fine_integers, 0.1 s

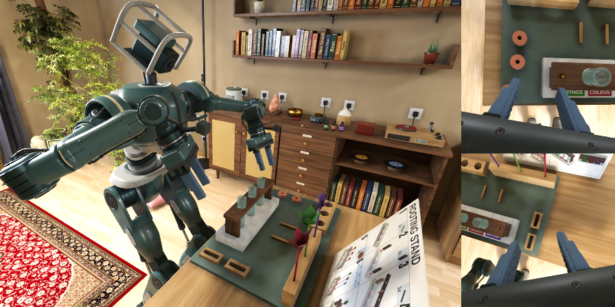R 471 -281 294, 41 22 -88, 47 -88 0, 54. L 449 169 162, 41 -9 -91, -19 -98 1, 54. Base. Camera 805 -710 616, -47 79 -40, 85 52 2
47124,-28118,29363,-28528,-7060,-7073,5416,44895,16918,16242,30078,-2943,6645,5355,0,0,0

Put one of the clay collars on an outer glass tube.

47128,-28132,29351,-28538,-7059,-7070,5416,43919,20850,14243,30104,-3192,6521,5355,8,2,3
